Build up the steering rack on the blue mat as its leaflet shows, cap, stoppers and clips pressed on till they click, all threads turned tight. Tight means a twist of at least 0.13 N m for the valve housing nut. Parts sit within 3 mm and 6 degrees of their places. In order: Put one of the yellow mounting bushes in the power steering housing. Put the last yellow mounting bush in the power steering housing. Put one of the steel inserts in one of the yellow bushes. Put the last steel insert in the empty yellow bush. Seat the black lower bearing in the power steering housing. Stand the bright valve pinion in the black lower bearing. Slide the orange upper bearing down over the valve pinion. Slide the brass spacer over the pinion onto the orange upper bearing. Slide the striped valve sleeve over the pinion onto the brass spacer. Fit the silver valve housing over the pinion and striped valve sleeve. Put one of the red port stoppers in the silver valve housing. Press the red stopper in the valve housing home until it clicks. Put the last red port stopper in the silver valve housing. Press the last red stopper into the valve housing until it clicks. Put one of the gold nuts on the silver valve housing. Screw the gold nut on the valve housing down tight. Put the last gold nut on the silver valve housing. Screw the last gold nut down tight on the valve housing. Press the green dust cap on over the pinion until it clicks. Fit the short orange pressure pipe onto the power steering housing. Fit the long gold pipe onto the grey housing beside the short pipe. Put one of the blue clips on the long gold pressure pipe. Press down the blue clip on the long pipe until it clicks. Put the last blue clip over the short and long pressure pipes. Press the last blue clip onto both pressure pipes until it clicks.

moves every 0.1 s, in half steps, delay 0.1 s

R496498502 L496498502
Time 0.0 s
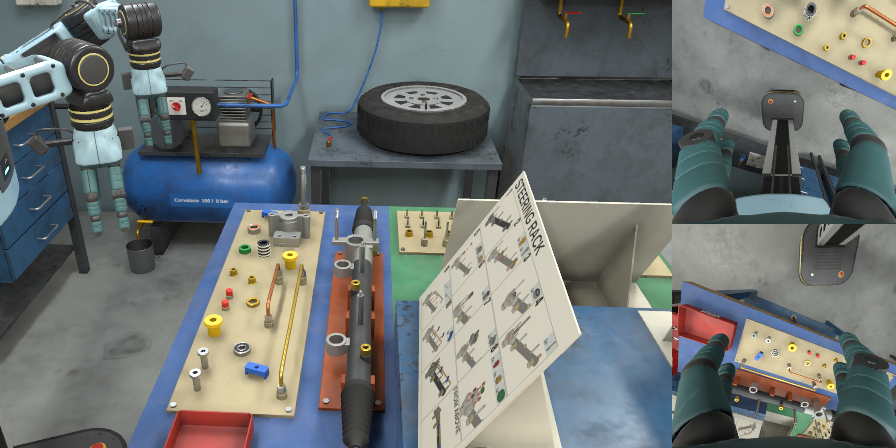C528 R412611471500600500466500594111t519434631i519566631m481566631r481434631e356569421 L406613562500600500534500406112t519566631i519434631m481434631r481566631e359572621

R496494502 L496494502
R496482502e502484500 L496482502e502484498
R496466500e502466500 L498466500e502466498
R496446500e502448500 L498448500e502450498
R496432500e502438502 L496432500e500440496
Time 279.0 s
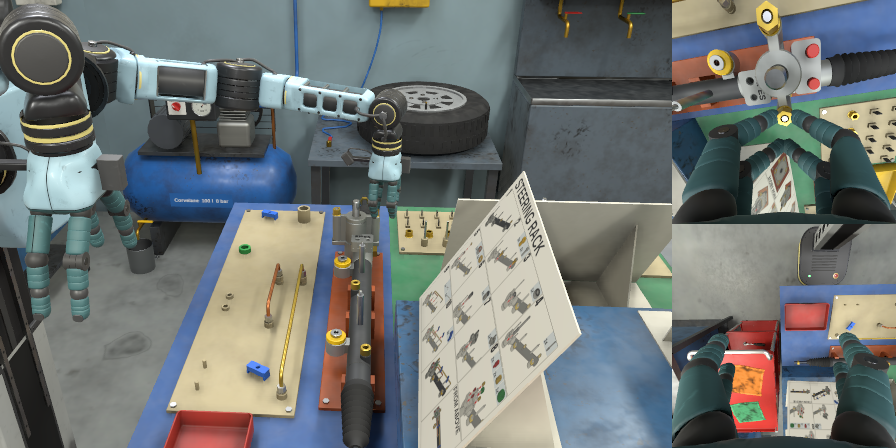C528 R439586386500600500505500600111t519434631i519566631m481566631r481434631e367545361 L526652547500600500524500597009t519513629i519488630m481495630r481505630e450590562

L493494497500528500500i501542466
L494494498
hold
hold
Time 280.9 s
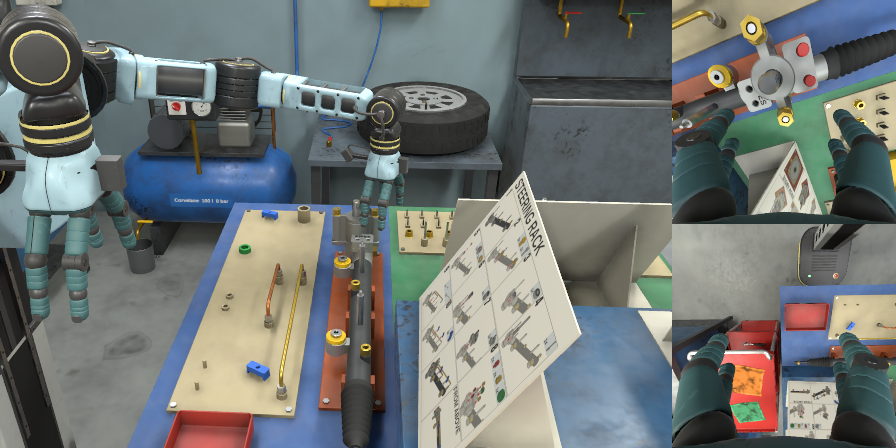C528 R439586385500600500505500600111t519434631i519566631m481566631r481434631e367545361 L524651547500600500538500593098t519557632i519443632m481443632r481557632e449590564

L386510527500514500500t500489498i500511497m500511498r500489498
L371524530500516500500t500488494i500511492m500511494r500489494
L364534529499518502500t500486486i500515485m500514486r500486486
L364542529500520503500t500484483i500516483m500517483r500483483
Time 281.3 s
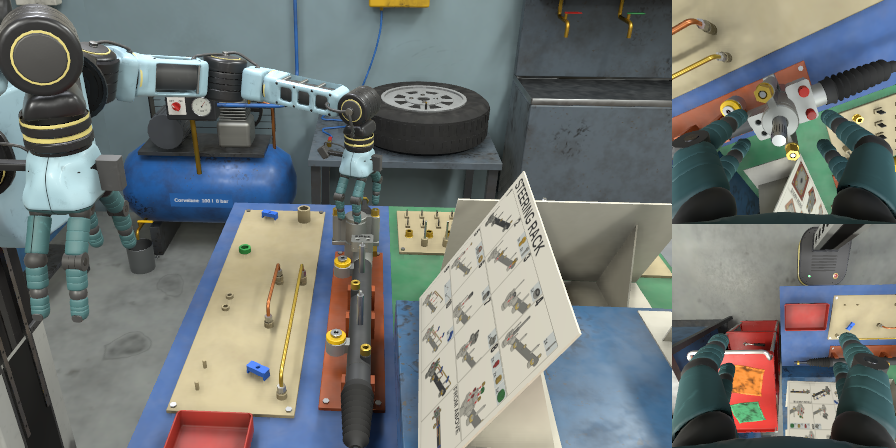C528 R439586385500600500505500600111t519434631i519566631m481566631r481434631e367545361 L512651550501600500543499590076t519546630i519454630m481454630r481546630e439591581

L365548528499520504500t500487486i500513486m500514485r500486485
L368552527499518504500t500494494i500505495m500506494r500494494
L368556527499518504500t500495498i500508497m500508497r500492497
L369558529499518502500t500498498i500502498m500502497r500498497
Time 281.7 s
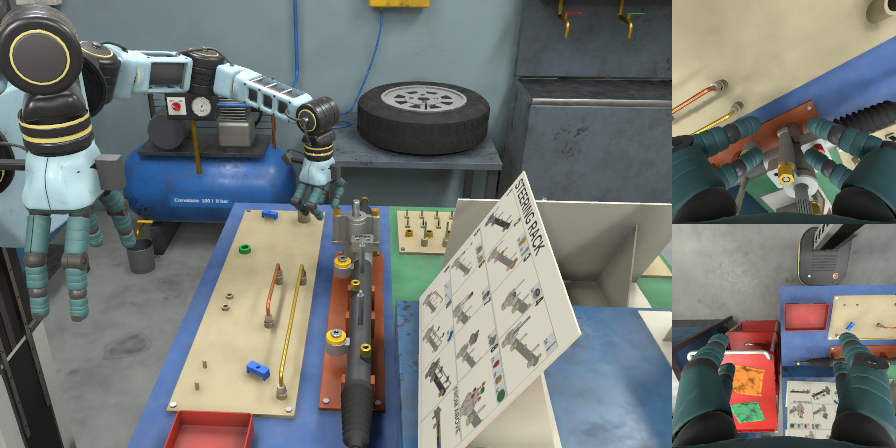C528 R438586386500600500505500600111t519434631i519566631m481566631r481434631e367544361 L489659555501600501553499585040t519528612i519472613m481472613r481528613e424591594

L371562527499518502500i500502497
L373564527499516502500t500501499i500498499m500499499r500501499
L378570525499516502500t500493496i500511494m500511494r500489494
L383576524499516502500t500500499i500500499m500501500r500499500
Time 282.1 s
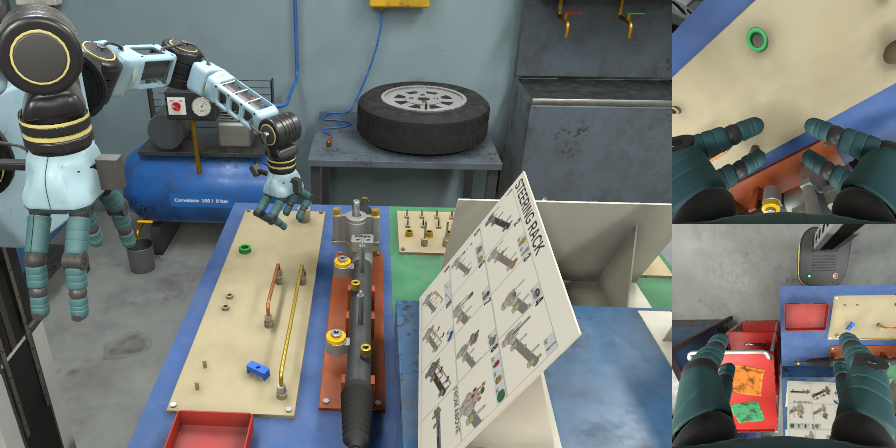C528 R438586386500600500505500600111t519434631i519566631m481566631r481434631e367544361 L470668559501600501561499579036t519526611i519474611m481474611r481526611e411589602

L401574521499514502500t500495497i500508496m500508496r500492496
L426568515499510502500t500504501i500495501m500495501r500505501
L451552510
L473532504500504500500i500495502
